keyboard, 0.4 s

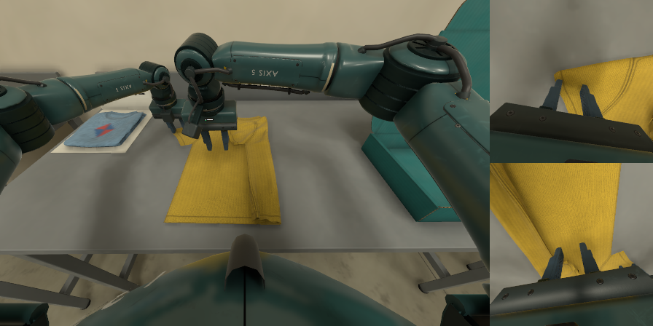R -72 283 349, 1 98 17, -100 2 -2, 32. L -247 364 542, 0 98 20, 100 0 0, 35. Base. Head 0 45. Camera 380, 0 71 71, 100 0 0

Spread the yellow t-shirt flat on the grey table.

R> a40 f9 s68 k4 z3
